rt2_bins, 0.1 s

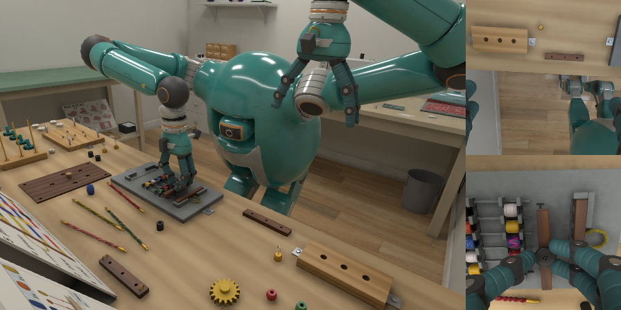R 408 18 49, 0 -1 -100, -3 100 -1, 12, tips 0 -16 144, 12 14 146, -12 14 146. L 340 322 294, 0 0 -100, 0 -100 0, 126, tips 0 75 145, 12 -74 147, -12 -74 147. Base. Camera 851 517 434, -73 -54 -42, -60 80 4

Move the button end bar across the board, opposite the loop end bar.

0 128 123 131 128 128 128 255 128 128 128 128 128 128 128 128 128 128 128 128 128 128 128 0 128 128 128 128 128 128 128 128 128 128 128 128
